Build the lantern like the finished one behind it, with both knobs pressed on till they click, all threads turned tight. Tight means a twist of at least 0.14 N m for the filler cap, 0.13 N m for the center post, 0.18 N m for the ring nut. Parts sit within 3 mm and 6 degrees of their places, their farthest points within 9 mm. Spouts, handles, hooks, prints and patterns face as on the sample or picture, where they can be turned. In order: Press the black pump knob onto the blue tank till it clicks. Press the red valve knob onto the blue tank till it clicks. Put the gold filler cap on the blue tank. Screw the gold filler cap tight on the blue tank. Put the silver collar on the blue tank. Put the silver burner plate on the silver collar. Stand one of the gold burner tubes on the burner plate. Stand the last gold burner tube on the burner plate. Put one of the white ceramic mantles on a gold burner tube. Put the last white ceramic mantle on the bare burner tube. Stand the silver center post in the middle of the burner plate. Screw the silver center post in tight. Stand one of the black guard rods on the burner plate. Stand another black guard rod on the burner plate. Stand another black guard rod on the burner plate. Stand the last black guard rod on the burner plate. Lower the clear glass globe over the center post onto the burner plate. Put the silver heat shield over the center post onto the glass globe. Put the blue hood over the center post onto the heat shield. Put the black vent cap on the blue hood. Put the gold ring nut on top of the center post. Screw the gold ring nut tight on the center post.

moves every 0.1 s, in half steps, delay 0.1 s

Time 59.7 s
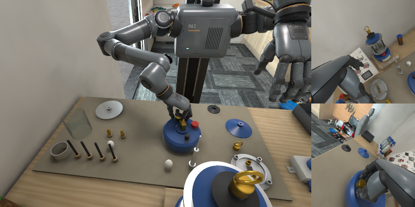C541 R522618363500600500599500485028t517523623i525568625m506567625r487541558e444566433 L571555333500600500508500600096t517513622i529394623m506393625r482393621e651530397

Rr500500504
Rr500499506
Rr500499506
Rr500500504
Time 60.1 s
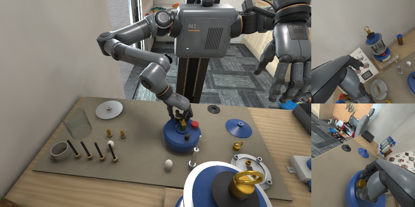C541 R522618363500600500599500486030t517523623i526569625m506570625r487540563e444566433 L571556333500600500508500600096t517513622i529394623m506393625r482393621e651530397

Rr500501503
hold
R500500500500494500500r500500501
R500500500500468500500
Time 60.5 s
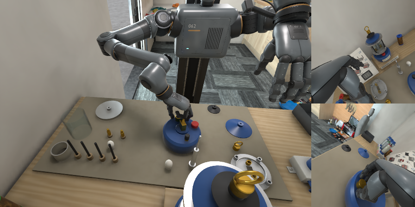C541 R522618363500600500599500486030t517523623i526569625m506570625r487541567e444566433 L571556333500600500508500600096t517513622i529394623m506393625r482393621e651530397

R500500500498438500500
R502500500500422502500
R502500500500420502500
R502500500500420502500e548502442
